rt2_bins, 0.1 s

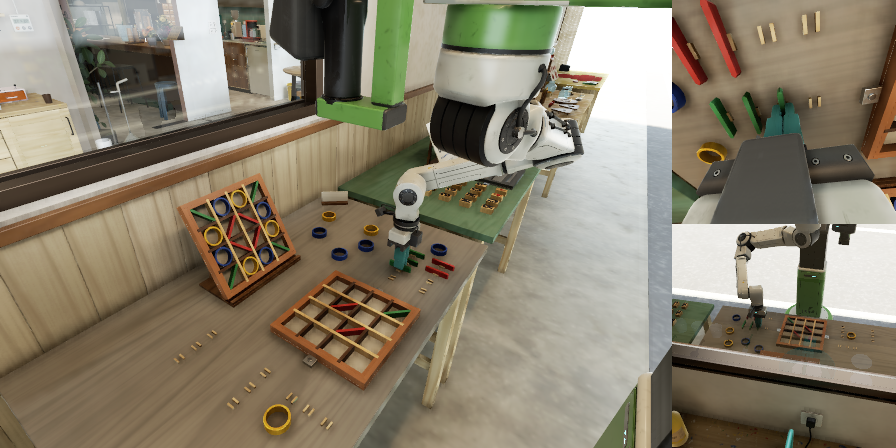R 521 -222 26, 0 0 -100, 0 100 0, 6. Base. Camera 175 571 650, 51 -70 -51, -80 -60 2

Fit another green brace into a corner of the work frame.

0 129 135 134 128 126 135 255 128 128 128
